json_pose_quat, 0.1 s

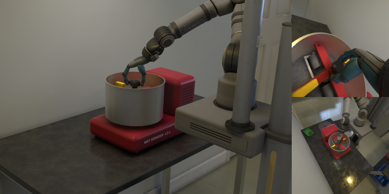R 453 100 232, -1 0 -100, 90 44 -1, 46, tips 13 10 104, 20 68 105, 6 68 105. Base. Camera -679 1227 731, 65 -69 -33, -72 -70 4
{"arm": {"position": [0.453, 0.100, 0.232], "rotation": [0.003, -0.528, -0.849, 0.002], "gripper": 0.046, "thumb": [0.013, 0.010, 0.104], "index": [0.020, 0.068, 0.105], "middle": [0.006, 0.068, 0.105]}, "base": [0.000, 0.000, 0.000]}

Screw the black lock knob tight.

{"arm": {"position": [0.454, 0.100, 0.232], "rotation": [0.001, -0.501, -0.865, -0.003], "thumb": [0.012, 0.010, 0.104], "index": [0.020, 0.069, 0.105]}}
